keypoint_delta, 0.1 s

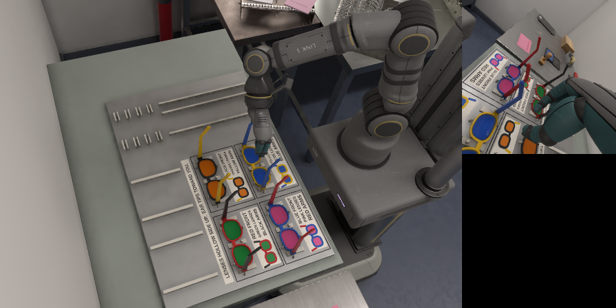R 148 919 588, -1 100 -1, 10 -1 -100, 13, tips 12 21 104, 13 58 106, 5 36 62. Base. Camera 1088, 7 85 52, 100 -9 0

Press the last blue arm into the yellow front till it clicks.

R485501556496499503494499494t500500500i500500500m500500500 B500500500
